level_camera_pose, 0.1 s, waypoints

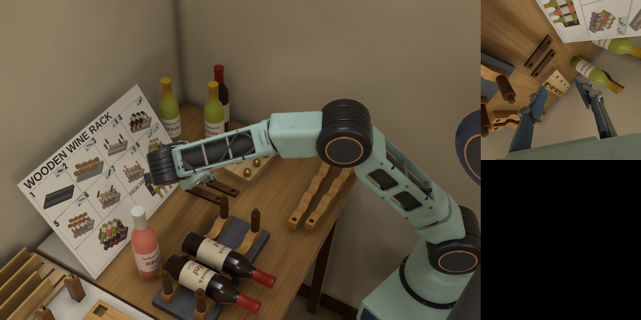R -89 897 886, 19 69 70, -58 -50 65, 62. Base. Camera 1070, 0 71 71, 100 0 0
R478724471519569570442450565062 B500500500

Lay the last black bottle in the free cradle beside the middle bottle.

R478725487521552583422458546062
